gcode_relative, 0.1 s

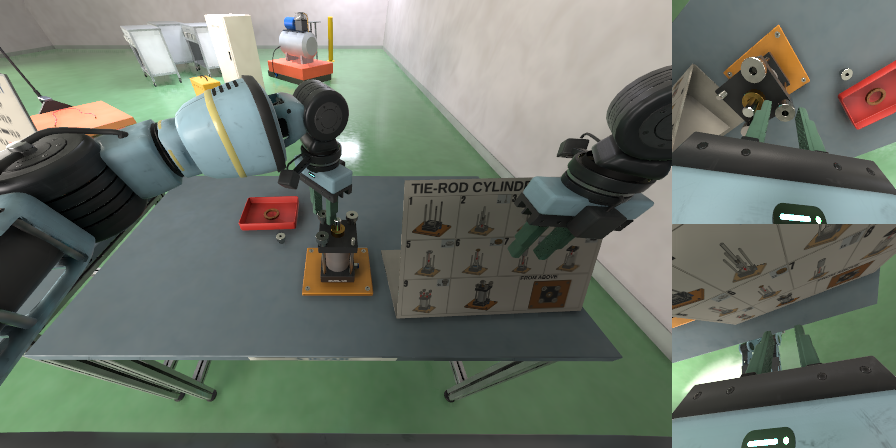R 417 -309 220, 1 1 -100, -9 -100 -1, 30. L 550 27 177, 0 0 -100, 73 68 0, 35. Base. Head 0 45. Camera 191 0 503, 71 0 -71, 0 -100 0

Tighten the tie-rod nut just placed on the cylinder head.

T2 G91 G1 X0.0 Y0.0 Z0.0 A0.0 B0.0 C12.5 S34.9
